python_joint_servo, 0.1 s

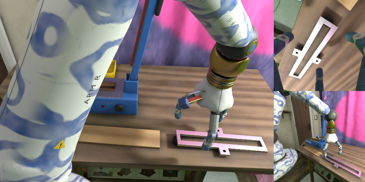R joints 38 24 -2 107 4 51 -52, 398 -270 70, 0 5 -100, 99 16 1, 112, tips 0 -64 147, 55 32 147, -55 32 146. Torso joints 448. Base. Camera -34 -162 527, 75 12 -65, 18 -98 3
arm.servo_j([0.663, 0.423, -0.043, 1.859, 0.078, 0.893, -0.911])
arm.gripper.move(0.112)
arm.move_thumb(0.000, -0.064, 0.147)
arm.move_index(0.055, 0.032, 0.147)
arm.move_middle(-0.055, 0.032, 0.146)
torso.move(0.448)
base.move(0.000, 0.000, 0.000)

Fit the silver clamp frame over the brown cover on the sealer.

arm.servo_j([0.741, 0.526, -0.019, 1.703, 0.053, 0.947, -0.949])
arm.move_thumb(0.000, -0.063, 0.147)
arm.move_index(0.056, 0.032, 0.146)
